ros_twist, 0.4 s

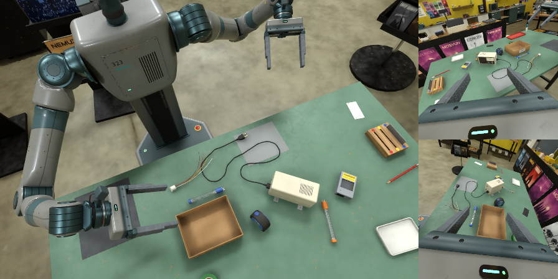R 591 -84 237, 11 81 -57, 99 -5 13, 110. L 301 499 261, 83 -37 -42, -42 -91 -1, 110. Base. Camera 814 10 957, -45 13 -88, 41 91 -8

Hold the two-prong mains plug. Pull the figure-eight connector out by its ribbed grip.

right_twist: {linear: {x: -0.003, y: 0.221, z: -0.043}, angular: {x: -0.16, y: 0.15, z: -0.43}}
right_gripper: {position: 0.083}
left_twist: {linear: {x: 0.099, y: -0.092, z: -0.081}, angular: {x: 0.26, y: 0.19, z: -0.61}}
left_gripper: {position: 0.083}
cmd_vel: {linear: {x: 0.000, y: 0.000}, angular: {z: 0.000}}
